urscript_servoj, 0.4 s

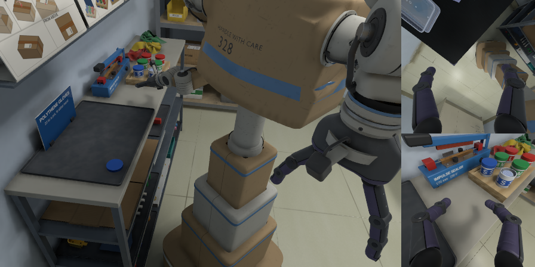R joints -35 -10 16 116 64 -27 102, 74 -573 97, 3 -87 -50, -100 -3 -1, 67, tips 0 -42 146, 0 41 146. L joints -19 147 18 107 -58 45 -130, 348 398 418, 0 0 -100, 0 -100 0, 126, tips 0 75 146, 0 -74 147. Torso joints 660. Base. Camera 638 462 722, -53 -58 -62, -77 63 6
servoj([-0.6085, -0.1707, 0.2757, 2.0161, 1.1132, -0.4650, 1.7820]) # right
rq_move(119) # right
set_thumb([0.000, -0.042, 0.146]) # right
set_index([0.000, 0.041, 0.146]) # right
servoj([-0.3362, 2.5592, 0.3137, 1.8639, -1.0077, 0.7891, -2.2676]) # left
rq_move(0) # left
set_thumb([0.000, 0.075, 0.146]) # left
set_index([0.000, -0.074, 0.147]) # left
set_torso([0.660])
set_base([0.000, 0.000, 0.0000])

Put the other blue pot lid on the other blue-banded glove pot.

servoj([-0.6445, -0.1376, -0.0309, 2.0255, 1.1600, -0.3398, 1.7202]) # right
rq_move(120) # right
set_index([0.000, 0.042, 0.146]) # right
set_base([0.000, 0.000, 0.0004])
